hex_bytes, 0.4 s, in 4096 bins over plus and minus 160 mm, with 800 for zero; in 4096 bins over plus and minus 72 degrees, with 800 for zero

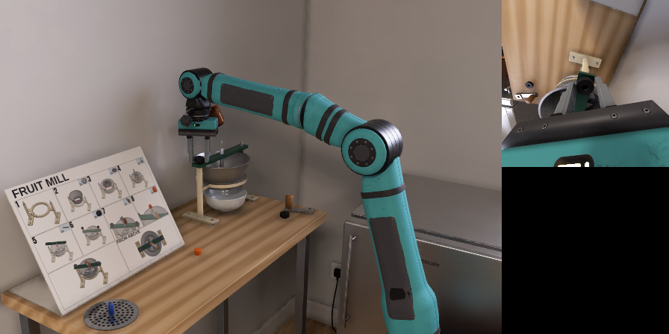R -150 487 1564, 0 100 0, -100 0 9, 35. Camera 689, 0 31 95, 100 -1 0

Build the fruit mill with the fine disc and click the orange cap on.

8057FC7FD8007FF89AC67
